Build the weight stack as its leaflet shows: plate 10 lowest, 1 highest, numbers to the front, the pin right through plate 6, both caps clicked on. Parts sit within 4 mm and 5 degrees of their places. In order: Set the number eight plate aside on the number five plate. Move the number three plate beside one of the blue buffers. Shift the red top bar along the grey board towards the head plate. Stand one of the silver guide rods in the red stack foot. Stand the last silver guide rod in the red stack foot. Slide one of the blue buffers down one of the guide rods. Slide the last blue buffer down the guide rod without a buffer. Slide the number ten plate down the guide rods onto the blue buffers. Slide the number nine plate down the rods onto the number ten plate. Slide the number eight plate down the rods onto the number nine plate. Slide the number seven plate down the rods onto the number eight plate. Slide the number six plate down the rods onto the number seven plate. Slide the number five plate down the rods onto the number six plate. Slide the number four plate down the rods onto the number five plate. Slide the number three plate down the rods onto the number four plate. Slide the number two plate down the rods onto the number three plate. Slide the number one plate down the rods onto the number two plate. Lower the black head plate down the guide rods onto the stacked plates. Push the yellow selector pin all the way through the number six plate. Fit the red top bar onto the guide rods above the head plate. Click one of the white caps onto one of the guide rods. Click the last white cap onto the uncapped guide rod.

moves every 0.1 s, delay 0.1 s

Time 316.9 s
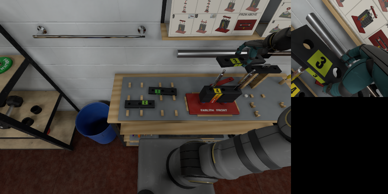C557 R608602363499600499490501599047t514510605i517568605m503571605e577557269 E500557

R515495503
hold
hold
hold
Rt502541485
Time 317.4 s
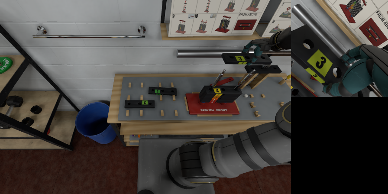C557 R614602365499600499499501600047t514510605i517568605m503571605e578558271 E500557

hold
hold
hold
R498496498
R497497498
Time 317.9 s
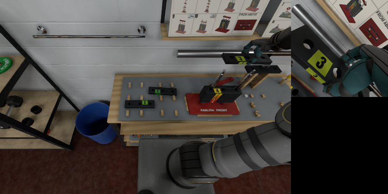C557 R614602365499600499499501600047t514510604i517568605m503571605e578558271 E500557

hold
hold
hold
hold
R499503494501502499500t501541486i501474494
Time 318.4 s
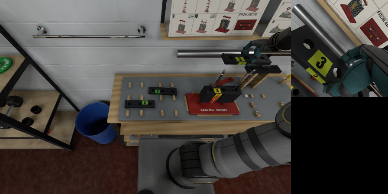C557 R613602365499600499499501600047t514510604i517568605m503571605e577558271 E500557

R498512490501502497500
R498518488500503497500
R498519489500502497500
R498520493
R499521496
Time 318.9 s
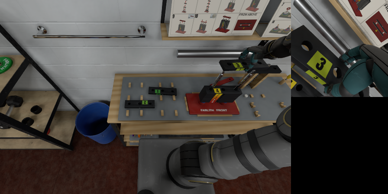C557 R614609362502600499502501600047t511510604i518567605m504572605e575556268 E500557

R498525498
R499529499
R498530499
R499527499t505541486i499475494
R498517499
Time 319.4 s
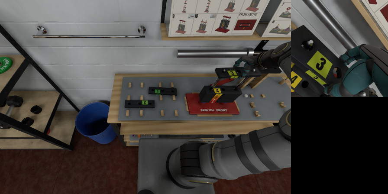C557 R614619361503600499502501600047t511510604i518567605m504572605e577557268 E500557

R498508499
hold
hold
hold
hold
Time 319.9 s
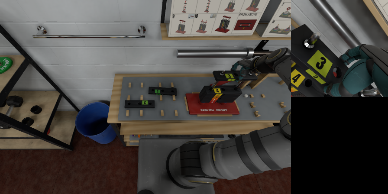C557 R613625361503600499502501600047t513510604i518567605m504572605e578558268 E500557

R499505499
R499516499500501500500
R499531499500502499500
R499540500501502499500
R499544500501502499500
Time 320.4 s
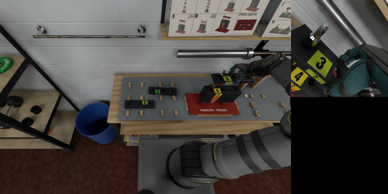C557 R614632361503600499504501600047t513510604i518567605m504572605e580559269 E500557

R499543499501502499500
R498536499
R498528499
R498520499
R498514499
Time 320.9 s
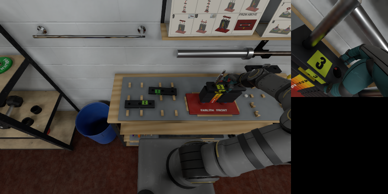C557 R614648361504600500506500600047t513510604i518567605m504572605e585563272 E500557

R498508499
hold
hold
Rt505541486m499481496
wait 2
R499500499t502522496i500487498m499490499
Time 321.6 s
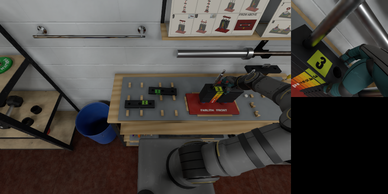C557 R614652362504600500505499600047t514510604i518567605m504571605e586565273 E500557

Rt499500500i500500501m501500500
Rt500499500i500501500m500501500
Rt500499500i500502500m500502500
Ri500501500m500502500
Rt500499500i500502500m500503500
Rt500492500i500508500m500508500
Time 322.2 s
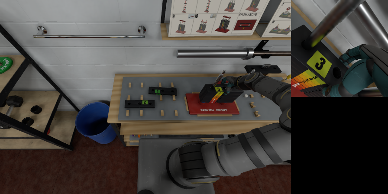C557 R614652362504600500506499600053t513506604i518570605m504574606e587565273 E500557

Rt500488499i500513499m499510499
Rt500492500m499507500
R499499500t500498500i500503500m499501500
Rm500497500
Ri500497501
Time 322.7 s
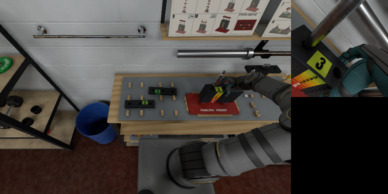C557 R614652362504600500506500600073t513497604i518582605m503583605e587565273 E500557

Rt500501500
Rt500501500
hold
hold
hold
hold
R500499501
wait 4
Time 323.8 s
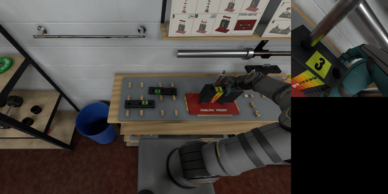C557 R614652362504600500506500600068t513499604i518580606m504580605e587565274 E500557

R500491498
R500482495
R499477488
R499478480500500499500
R499483470
R499488464e490491467
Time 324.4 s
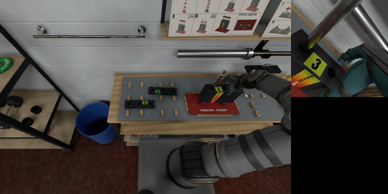C557 R614648360504600500506500600068t513499604i518580606m504580605e584563270 E500557

R495492465500498500500e492494468
R489496470500495500500
R480499476500490500500
R472502480499486500500
R465504483499481501500
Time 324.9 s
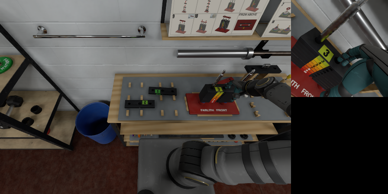C557 R612644347505600501502499600068t513499604i518580606m504580605e581560259 E500557

R459505486499478501500
R457506488499475501500
R456506490499474501500
R458506492499473501500
R459506494499473501500
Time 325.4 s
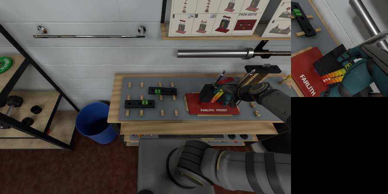C557 R597646341504600501473500596068t513499604i518580606m504580605e582562251 E500557

R460507495499473501500
R461507495499473501500
R462508496499474501500
R463507497499474501500
R464508498499474501500
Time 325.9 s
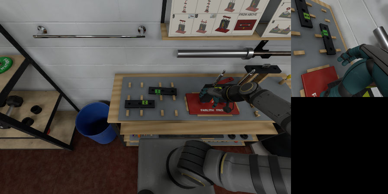C557 R581649339503600501440501580068t513499604i518580606m504580605e587566250 E500557

R465508499500473501500
R466509500500473501500
R467509501500473501500
R467509502499473500500
R467509503499473500500
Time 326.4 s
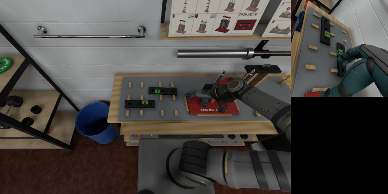C557 R568652339502600501416501554068t513499604i518580606m504580605e593571256 E500557

R468510503500474500500
R468510504500474501500
R469511505500474501500
R469511506500473501500
R470512507500473500500
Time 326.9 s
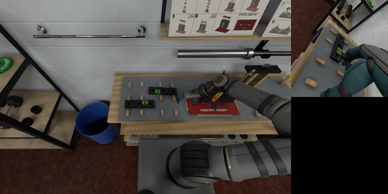C557 R556656340501600501402500521068t513499604i518580606m504580605e597577268 E500557

R470512508500473500500
R471512509500474500500
R471512509500474500500
R471512509500474500500
R470512510500473500500
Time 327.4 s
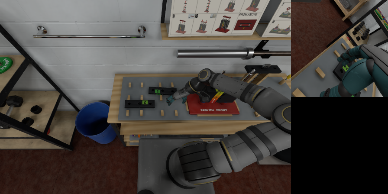C557 R544661343500600501401500485068t513499604i518580606m504580605e597583283 E500557

R470512510500473500500
R470512511500473500500
R470512511500474499500
R469511511501474499500
R469511511501474499500
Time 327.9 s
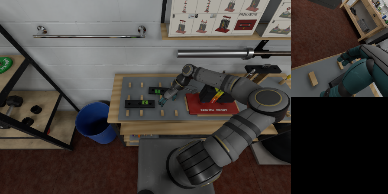C557 R533666347499600501413500451068t513499604i518580606m504580605e592590300 E500557

R468511511501473500500
R468511511500473500500
R467511511500473500500
R466511511500474499500
R465512512500474499500
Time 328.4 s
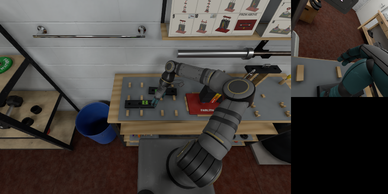C557 R521671352499600501436500423068t513499604i518580606m504580605e580597315 E500557

R463512513500474499500
R462512513500473500500
R460512513500473500500
R459512513501474500500
R459512513501476500500
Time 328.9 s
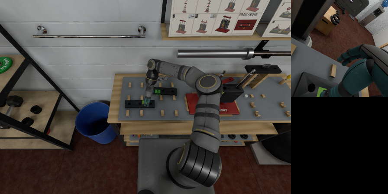C557 R507676357500600500468500405068t513499604i518580606m504580605e560604326 E500557

R461511513501478500500
R466510511500482499500
R472508509500486499500
R482505505501491500500
R490502502501495500500
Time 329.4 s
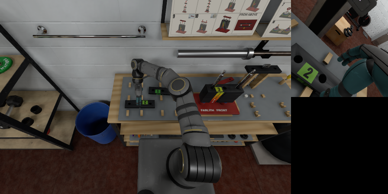C557 R493680362500600499496499400068t513499604i518580606m504580605e537613329 E500557

hold
hold
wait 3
R501499500
hold
R501499499
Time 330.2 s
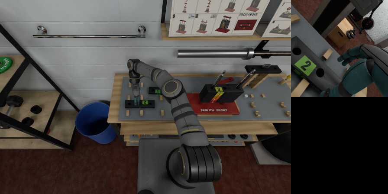C557 R490681363500600500500500400068t513499604i518580606m504580605e532614328 E500557

R501499499
hold
hold
R503505497
R506512494
R507520493
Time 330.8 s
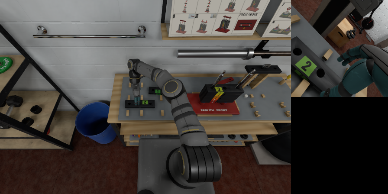C557 R490681363500600500500500400068t513499604i518580606m504580605e533614328 E500557

R506525494501500500500
R504525497e503514499
R502523498
R501519499
R500516499
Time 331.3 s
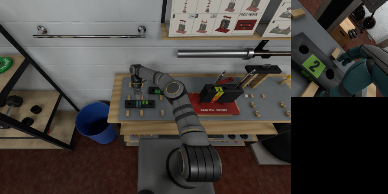C557 R493690361500600501500501400068t513499604i518580606m504580605e535618329 E500557

R500511499
hold
hold
hold
Rt500506500i500496500m500494500
R499501500t500512500i500490500m500489500
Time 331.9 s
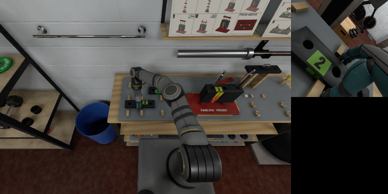C557 R493694361500600501500501400068t513499604i518580606m504580605e534621328 E500557

Rt500513500i500489499m500488500
Rt500512500i500490499m500488500
Rt499500500i500501500m500499500
Rt500515498i499492500m500494499
Rt502531493i499481498m500489498
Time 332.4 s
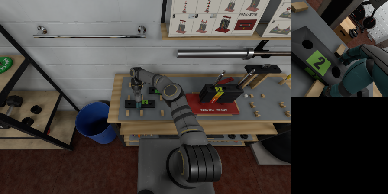C557 R492694361500600500500500400053t513508605i518573605m504573605e533621328 E500557

Rt503541487i499472495m500484497
hold
Rt503540486i499470494m500481497
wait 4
R499496501
R499491500
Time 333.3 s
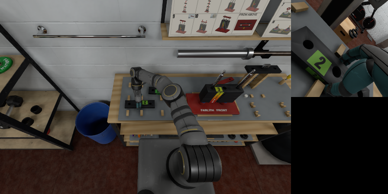C557 R492694361500600500500500400048t513511605i517571605m503573605e533621328 E500557

R499484500
R500476500501501500500
R503465499501505500500
R507454498500510500500t502542485i501473494
R512446497500516501500
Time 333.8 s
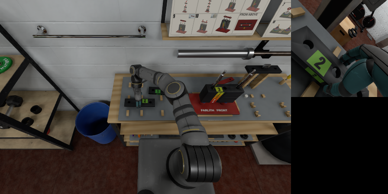C557 R493688361500600501498501400049t513510605i517570605m503572605e536617328 E500557

R516440496500520501500e546464498
R519439495500523501500
R520439494500525500500
R521441495499526500500
R521444495499527501500
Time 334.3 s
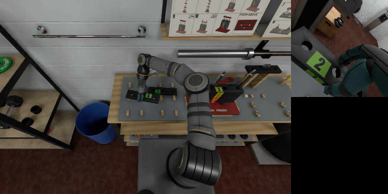C557 R499667360500600502470502405049t511510605i519570605m504573605e552604328 E500557

R521447496499527501500
R521449496500527501500
R521451496500527501500
R521453496500527501500t505542485e534476474
R522455496499527501500e531478473
